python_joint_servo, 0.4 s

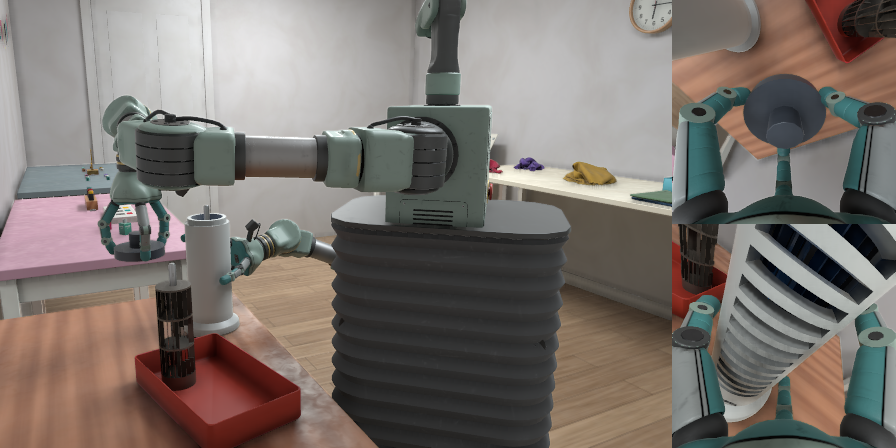R joints 20 15 -32 106 -128 46 -137, 515 65 861, 46 87 -14, 88 -47 0, 142, tips 0 -82 146, 71 42 146, -71 42 147. L joints 92 34 -84 84 -130 120 144, 565 208 949, 0 0 -100, -72 70 0, 84, tips 0 51 146, 42 -24 146, -43 -25 146. Torso joints 312. Base. Camera -80 1092 1224, 27 -94 -22, -96 -28 0
right.servo_j([0.348, 0.262, -0.559, 1.854, -2.235, 0.804, -2.397])
right.gripper.move(0.142)
right.move_thumb(0.000, -0.082, 0.146)
right.move_index(0.071, 0.042, 0.146)
right.move_middle(-0.071, 0.042, 0.147)
left.servo_j([1.610, 0.601, -1.467, 1.462, -2.269, 2.091, 2.520])
left.gripper.move(0.084)
left.move_thumb(0.000, 0.051, 0.146)
left.move_index(0.042, -0.024, 0.146)
left.move_middle(-0.043, -0.025, 0.146)
torso.move(0.312)
base.move(0.000, 0.000, 0.000)

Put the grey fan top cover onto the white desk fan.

right.move_index(0.071, 0.041, 0.146)
right.move_middle(-0.070, 0.042, 0.146)
left.servo_j([1.782, 0.499, -1.448, 1.508, -2.214, 2.259, 2.583])
left.gripper.move(0.069)
left.move_thumb(0.000, 0.015, 0.137)
left.move_index(-0.001, 0.001, 0.128)
left.move_middle(0.001, 0.001, 0.128)
